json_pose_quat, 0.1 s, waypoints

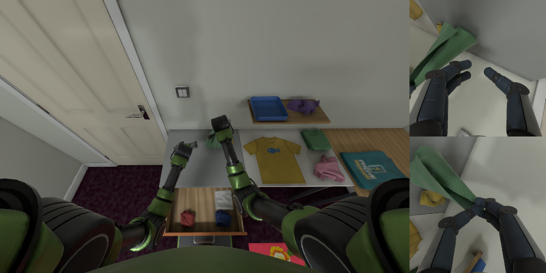R 661 -73 1077, 77 18 -62, 44 55 71, 0, tips 0 -1 143, 12 3 146, -12 4 146. L 590 85 967, 64 -39 -66, 9 89 -44, 22, tips 0 20 146, 12 -19 146, -12 -19 146. Base. Head 0 55. Camera 106 0 1757, 57 0 -82, 0 -100 0
{"right": {"position": [0.661, -0.073, 1.077], "rotation": [0.342, 0.386, 0.812, 0.273], "gripper": 0.000, "thumb": [0.000, -0.001, 0.143], "index": [0.012, 0.003, 0.146], "middle": [-0.012, 0.004, 0.146]}, "left": {"position": [0.590, 0.085, 0.967], "rotation": [0.341, -0.036, 0.911, -0.227], "gripper": 0.022, "thumb": [0.000, 0.020, 0.146], "index": [0.012, -0.019, 0.146], "middle": [-0.012, -0.019, 0.146]}, "base": [0.000, 0.000, 0.000], "head": [-0.001, 0.959]}

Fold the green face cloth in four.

{"right": {"position": [0.662, -0.073, 1.077], "rotation": [0.343, 0.387, 0.812, 0.273], "thumb": [0.000, 0.025, 0.125], "index": [0.012, -0.019, 0.133], "middle": [-0.012, -0.018, 0.133]}, "left": {"position": [0.584, 0.060, 0.939], "rotation": [0.376, 0.160, 0.887, -0.216]}, "head": [-0.007, 0.961]}
